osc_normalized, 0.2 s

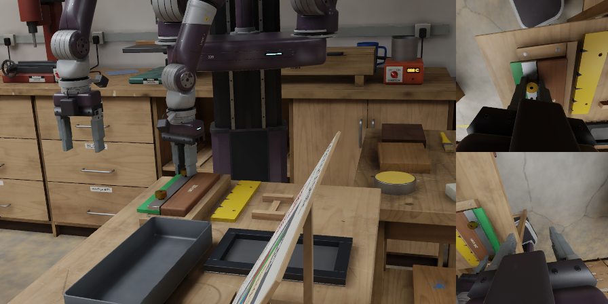R 427 -384 150, -1 0 -100, -27 -96 0, 70. L 348 -165 58, -1 0 -100, 55 83 0, 24. Base. Camera 1640 -26 478, -96 -3 -28, -1 100 -5

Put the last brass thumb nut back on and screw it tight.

[0.000, 0.000, 0.000, 0.000, 0.000, 0.000, -0.50, -0.002, 0.001, 0.003, 0.003, 0.002, -0.039, 0.25, 0.000, 0.000, 0.000]
